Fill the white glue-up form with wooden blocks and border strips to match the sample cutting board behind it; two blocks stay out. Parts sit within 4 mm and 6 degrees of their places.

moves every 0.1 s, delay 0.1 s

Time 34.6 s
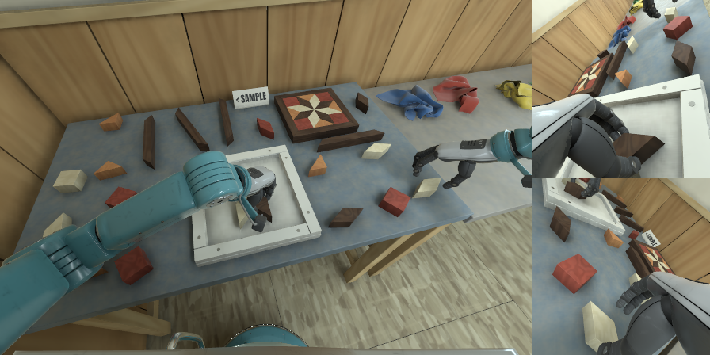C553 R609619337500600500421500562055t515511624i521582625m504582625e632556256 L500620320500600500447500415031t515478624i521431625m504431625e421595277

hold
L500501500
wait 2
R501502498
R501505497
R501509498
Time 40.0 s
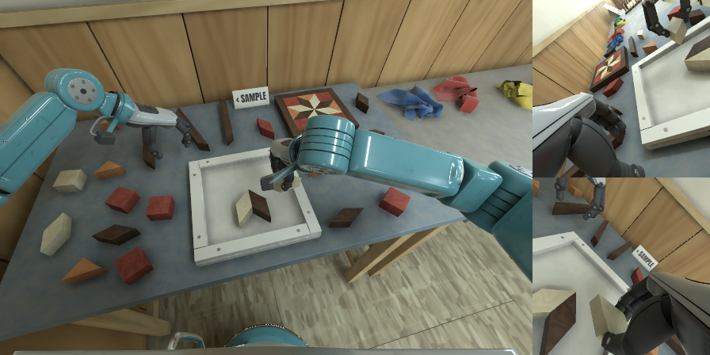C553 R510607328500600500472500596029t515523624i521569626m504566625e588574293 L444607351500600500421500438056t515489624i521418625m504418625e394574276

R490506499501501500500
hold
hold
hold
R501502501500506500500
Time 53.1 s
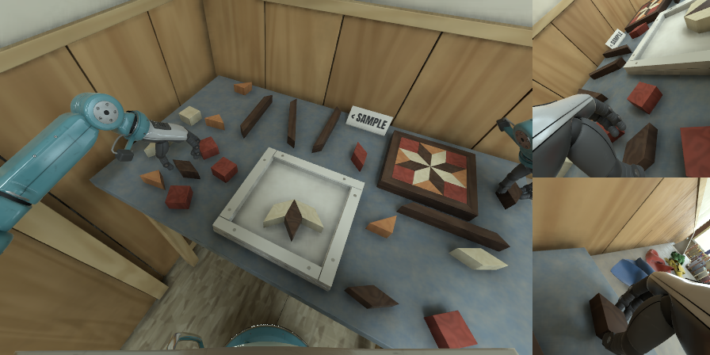C553 R662624331499600500599501483030t515525624i522571625m504568625e626566263 L446618352500600500421500439056t515489624i521418625m504418625e397579275

R496467500501498500500
R490462499500495500500
R478468498500489500500t501513497i499490498m500497499
R465480498500484500500t501515497i499489498m500496499
R458491497500482500500e509490484
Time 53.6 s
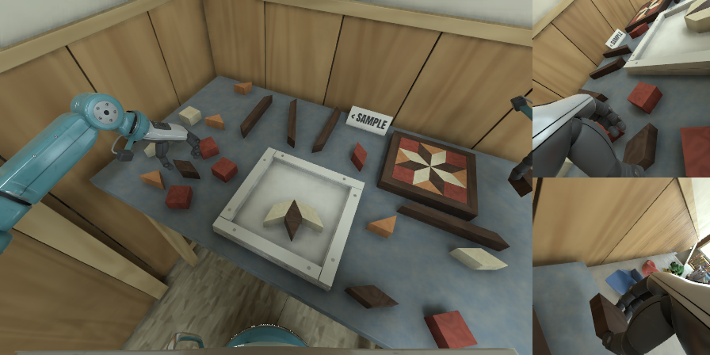C553 R655608330500600500600500495029t515525624i521571625m504567625e630560259 L446618352500600500421500439056t515489624i521418625m504418625e397579275

R457497496500481500500
R458500497499481501500
R457501497499481501500
R457500497500481501500
R458500497500481501500
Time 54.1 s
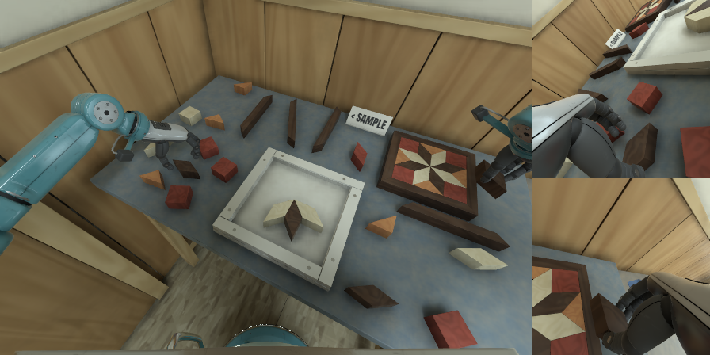C553 R632606329500600500596500529029t515525624i521571625m504567625e633557253 L446619352500600500421500439056t515489624i521418625m504418625e397579275

R458500497500481500500
R458500497500481500500
R458500497500480501500
R458500497499480501500
R458500497499481500500
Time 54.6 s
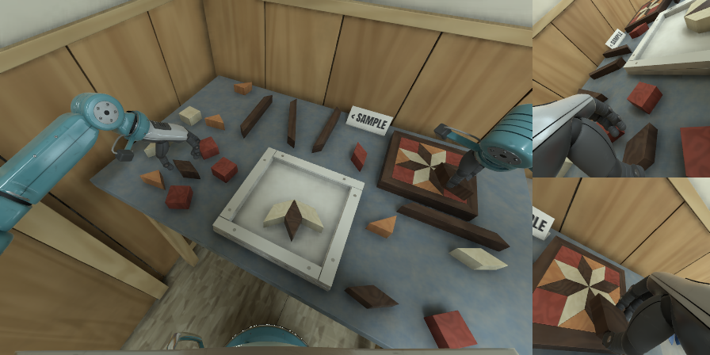C553 R610606327500600500579499561029t515525624i521571625m504567625e633558252 L446619352500600500421500439056t515489624i521418625m504418625e397579275

R458500497500481500500
R458500497500481501500e495505509
R458500497500481501500
R458500498500481501500
R457500497500481500500
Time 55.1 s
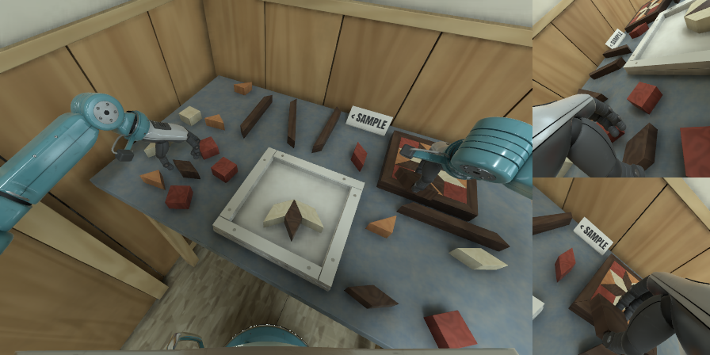C553 R587606326500600500553500585029t515525624i521571625m504567625e631562256 L446619352500600500421500439056t515489624i521418625m504418625e397579275

R458500497500481500500
R458500497500481500500
R458500497500481501500
R458499497500481501500
R458500497500481500500e485508518
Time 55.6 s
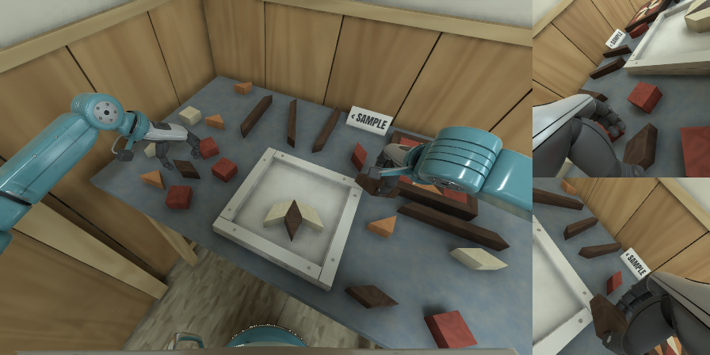C553 R565606324500600500520500598029t515525624i521571625m504567625e624569264 L446619352500600500421500439056t515489624i521418625m504418625e397579275

R458500497500481500500e484507519
R458500497500481501500
R458501497500481501500
R461502497500482500500
R466504497500484500500
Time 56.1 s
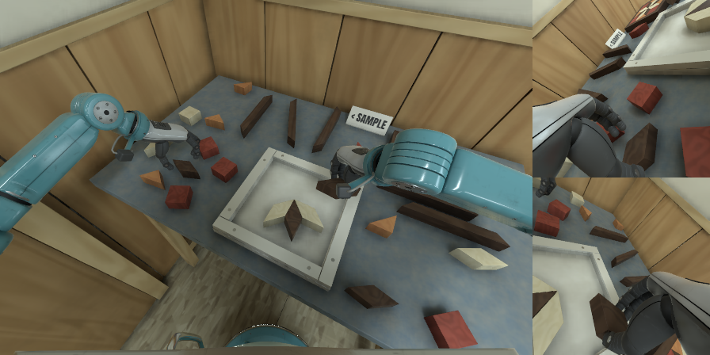C553 R542606322500600500485500599029t515525624i521571625m504567625e615573273 L446618352500600500421500439056t515489624i521418625m504418625e397579275

R474507498500488500500
R483509499500492501500
R491506499
hold
R500500500500500500500
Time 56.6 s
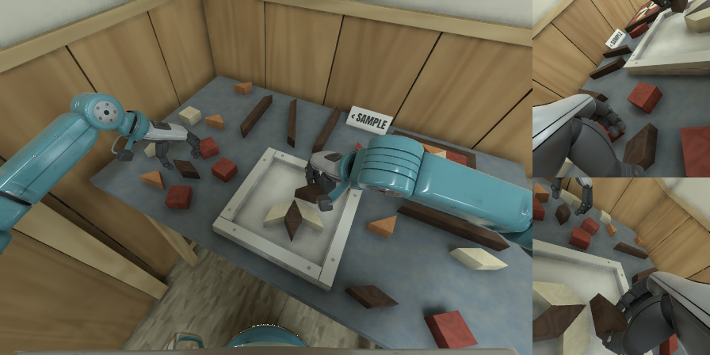C553 R532610322500600500470500595029t515525624i521571625m504567625e609577278 L446618352500600500421500439056t515489624i521418625m504418625e397579275

hold
R501500500500501500500
R502502500500505500500
R503504499500508500500
R502509499500506500500
R501513500
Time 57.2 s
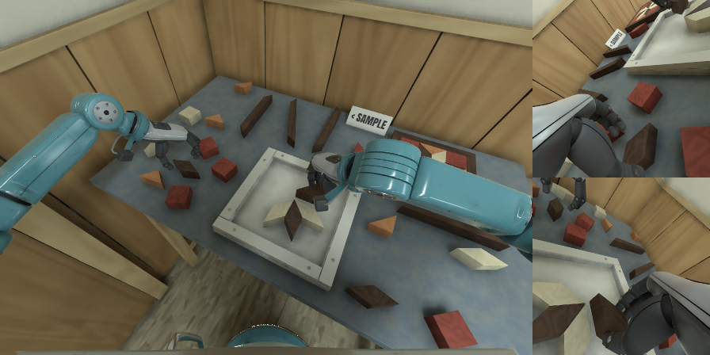C553 R533611321500600500477500597029t515525624i521571625m504567625e608578277 L446618352500600500421500439056t515489624i521418625m504418625e397579275

R500515500
R500514500e501502497
R500512500500500500500
R500510500
R500507499
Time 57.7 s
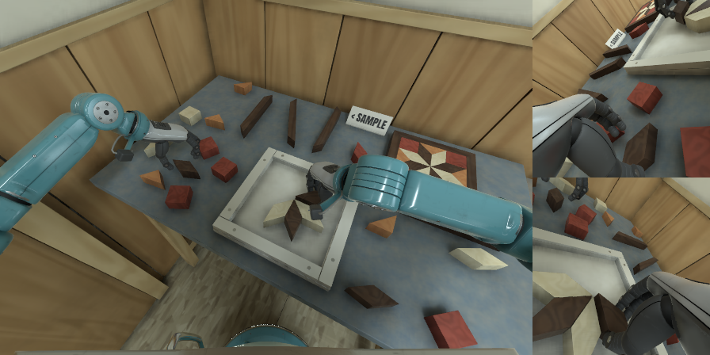C553 R533618321500600500478500597029t515525624i521571625m504567625e608580275 L446618352500600500421500439056t515489624i521418625m504418625e397579275

R499504498
R499502498
R499502499
Ri500488497
R500501500
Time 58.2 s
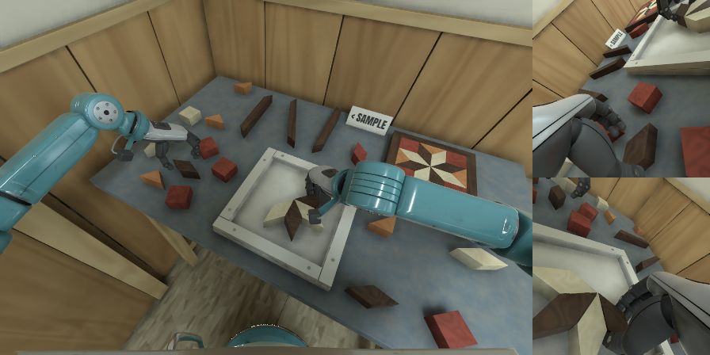C553 R533620321500600500478500598029t515525624i521571625m504567625e608581275 L446618352500600500421500439056t515489624i521418625m504418625e397579275

hold
hold
Rt501507499i499494499m500498500 L500508500t500493500i500505500m500505500
Rt499500500i499500500m500501500 L500515500
Rt500499500i500501500 L500516500i500505500m500505500
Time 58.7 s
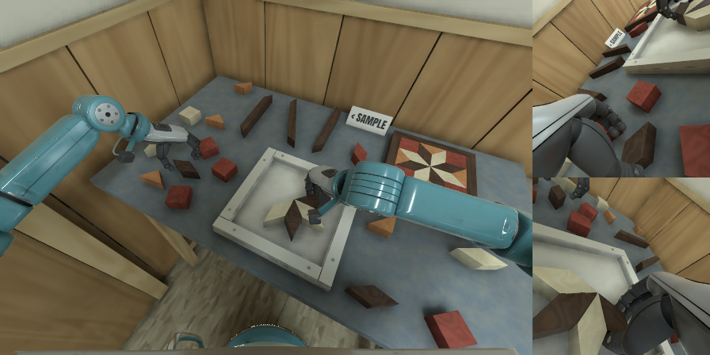C553 R533620321500600500478500598030t515524625i521571625m504567625e608581275 L446621352500600500421500439051t515486624i521420625m504420625e397579275

Rt500499500i500502500m500502500 L500511500t500496500i500505500m500505500
Rt500498500i500502500m500502500 L500506500t500497500i500505500m500505500
R500499500t500497500i500503500m500503500 Lt500497500i500505500m500505500
R500490500t500492500i500507500m500509500 Lt500497500i500505500m500505500
R503480501i500505500 Lt500496500i500505500m500505500
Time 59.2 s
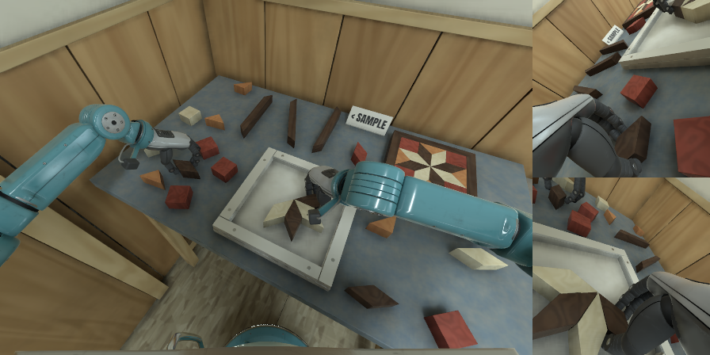C553 R533620321500600500478500598036t515521625i521575626m504571625e608581274 L446625352500600500421500439037t515480624i521428625m504428625e398581274

R515477506500501500500 Lt500496500i500505500m500505500
R529479512500502500500 Lt500501500i501500500m500505500
R540486517500502500500t501500500 Li500499500m500505500
R547494520500503500500 Lt501496499i500504499m500500499
R550498521500503500500m501500500 Lt501488498i500508498m500500499
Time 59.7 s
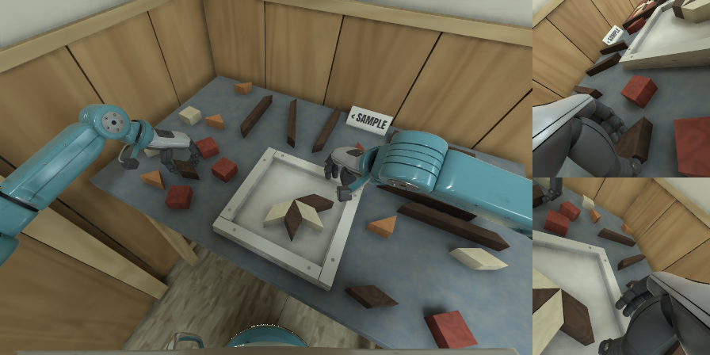C553 R546610326500600500480500598048t515515625i521579626m503578625e616574272 L446625352500600500421500439033t515480624i521430626m504434626e398581274

R551500520500503500500e524478479
R551500517500504500500 Lm500502500
R552500513500504500500 L500498500t501490498i499508498
R553500504500504500500 L500490500t501489498m500502499
R553500495500504500500 L501480500
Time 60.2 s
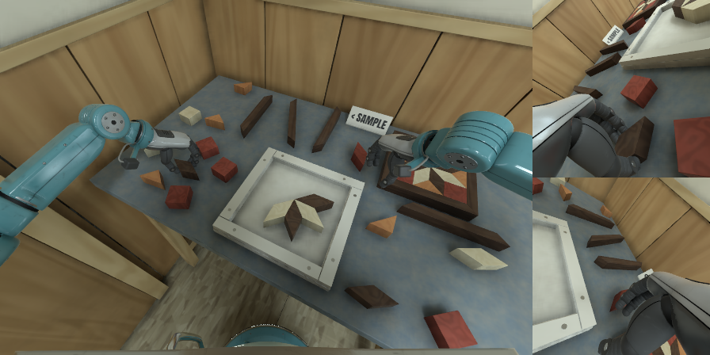C553 R573610335500600500487500599048t515515625i521579626m504578625e628564261 L446624352500600500421500439030t515477624i521431625m504434625e398581274

R550500483500504500500 L503470499
R546500473500504500500 L507465497500499500500t502488498i500509499
R540500465500504500500 L520468491500496500500i500509498m500502500
R535500460500503500500 L535477484500493500500
R531500456500503500500 L544487480500491500500t502488497i499511497m500503499
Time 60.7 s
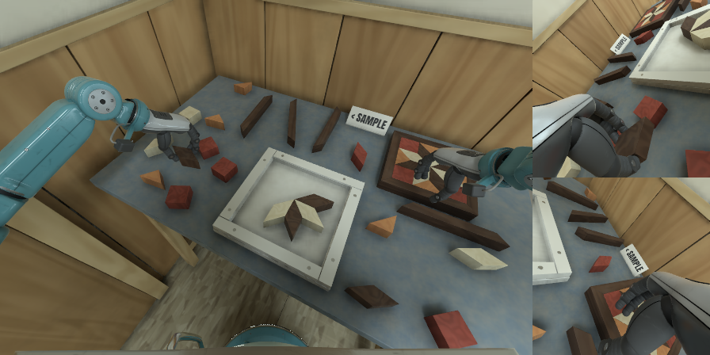C553 R598610322500600500494500600048t515515625i521579626m504578625e638547241 L452609350500600500423500436029t515476624i522430626m504434625e396577276

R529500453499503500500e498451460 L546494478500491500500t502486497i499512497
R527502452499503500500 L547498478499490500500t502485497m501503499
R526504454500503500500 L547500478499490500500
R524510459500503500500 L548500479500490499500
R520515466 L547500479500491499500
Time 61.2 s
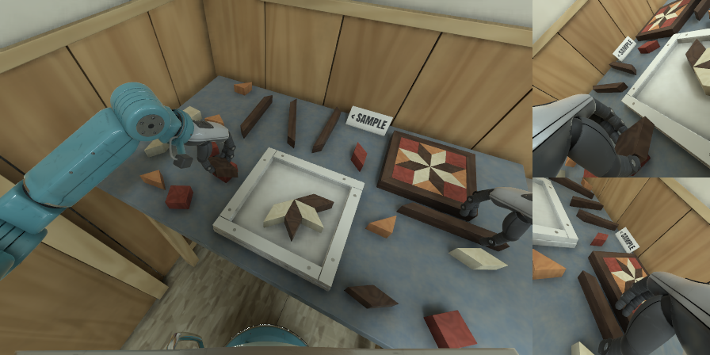C553 R613611298500600501499499600048t515515625i521579626m504578625e636522220 L477607338500600500436500423029t515476624i522431626m504434625e405581280

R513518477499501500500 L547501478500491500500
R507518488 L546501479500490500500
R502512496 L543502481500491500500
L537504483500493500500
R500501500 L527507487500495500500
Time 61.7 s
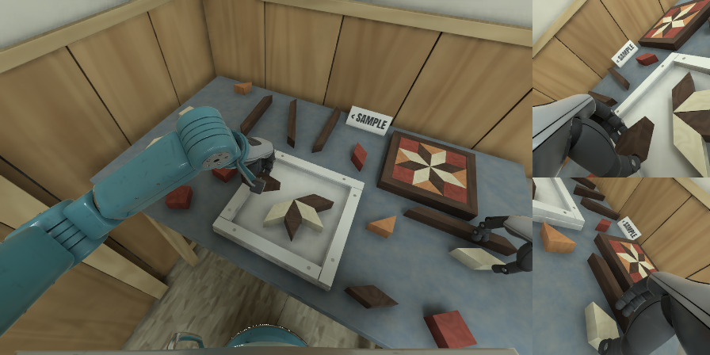C553 R617619290500600500500500600048t515515625i521579626m504578625e635522214 L501607327500600500449500414029t515476624i522431626m504434625e423588284

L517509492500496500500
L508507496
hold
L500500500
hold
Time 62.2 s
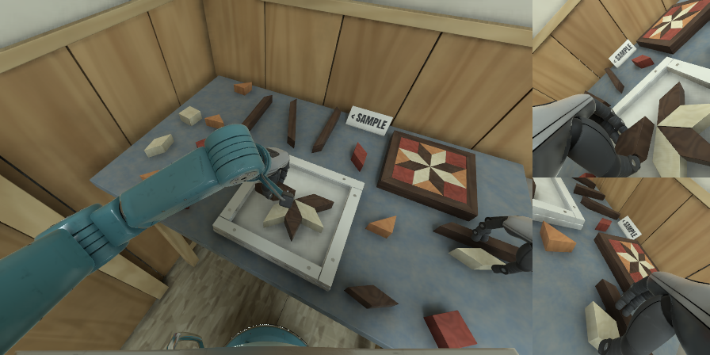C553 R618619290500600500500500600048t515515625i521579626m504578625e635522214 L507610324500600500454500411029t515476624i522431626m504434625e431591284

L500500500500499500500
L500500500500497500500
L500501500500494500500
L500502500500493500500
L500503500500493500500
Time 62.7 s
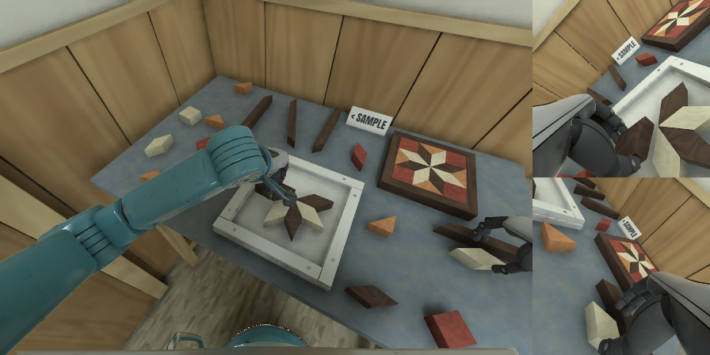C553 R618619290500600500500500600048t515515625i521579626m504578625e635522214 L507610324500600500459500409029t515476624i522431626m504434625e432591284

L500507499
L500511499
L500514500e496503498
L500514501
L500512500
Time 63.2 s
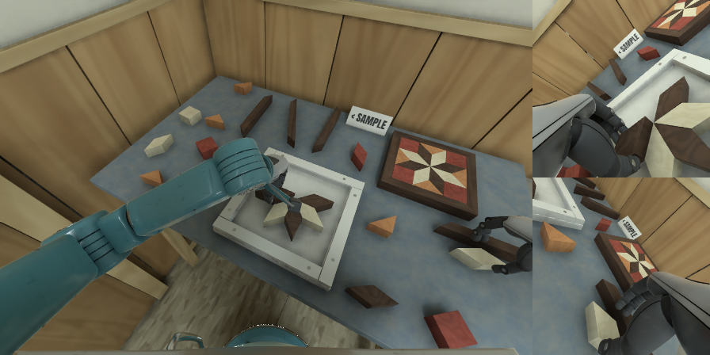C553 R618618290500600500500500600048t515515625i521579626m504578625e635522214 L507615324500600500463500407029t515476624i522431626m504434625e432593283

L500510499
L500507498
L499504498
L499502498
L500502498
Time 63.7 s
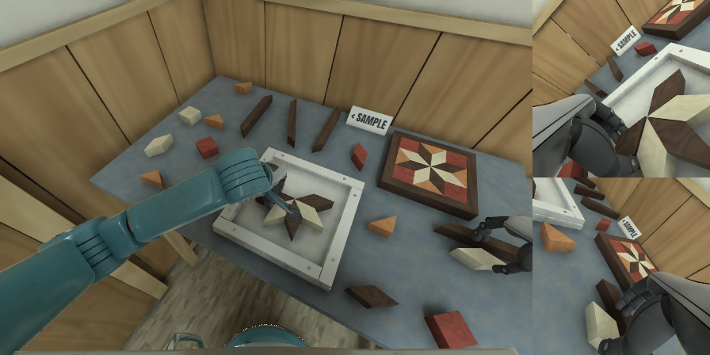C553 R618618289500600500500500600048t515515625i521579626m504578625e635522214 L507619323500600500463500407029t515476624i522431626m504434625e431594281

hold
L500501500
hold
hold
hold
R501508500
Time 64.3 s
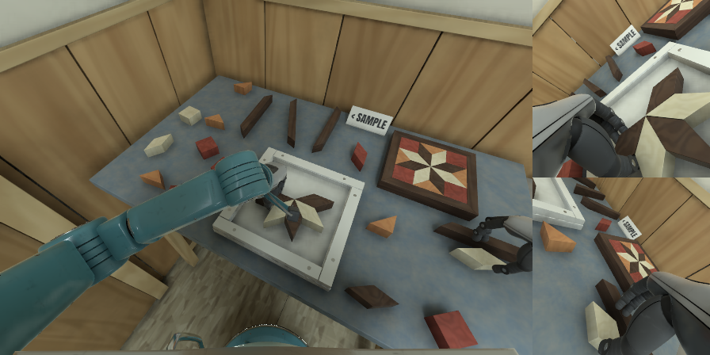C553 R618618290500600500500500600048t515515625i521579626m504578625e635522214 L507620323500600500463500407029t515476624i522431626m504434625e431594281

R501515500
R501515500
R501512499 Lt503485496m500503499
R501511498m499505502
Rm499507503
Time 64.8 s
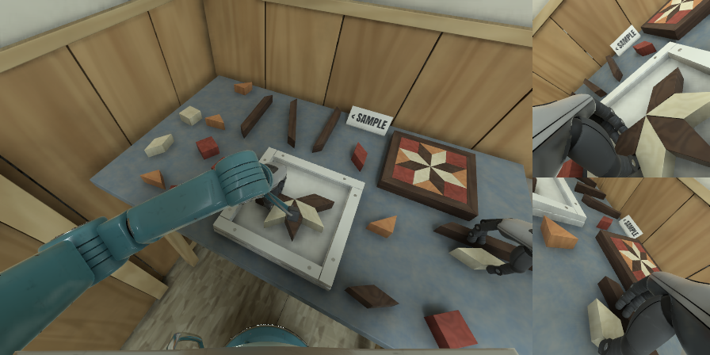C553 R618622290501600502500498600046t515515625i521579626m505574623e636526215 L507620323500600500463500407029t515476624i522431626m504434625e432594281

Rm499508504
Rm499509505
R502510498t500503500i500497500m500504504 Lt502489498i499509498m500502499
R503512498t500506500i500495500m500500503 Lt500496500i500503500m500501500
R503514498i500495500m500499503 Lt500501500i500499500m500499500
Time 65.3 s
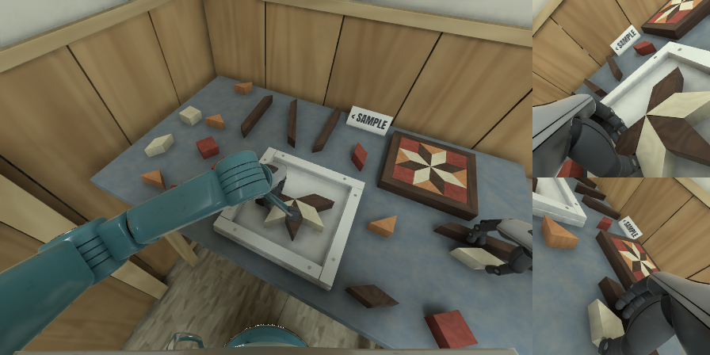C553 R618622290501600503500497600043t516517625i521577626m504572623e636527214 L507620323500600500463500407029t516477624i521430626m504434625e432595281

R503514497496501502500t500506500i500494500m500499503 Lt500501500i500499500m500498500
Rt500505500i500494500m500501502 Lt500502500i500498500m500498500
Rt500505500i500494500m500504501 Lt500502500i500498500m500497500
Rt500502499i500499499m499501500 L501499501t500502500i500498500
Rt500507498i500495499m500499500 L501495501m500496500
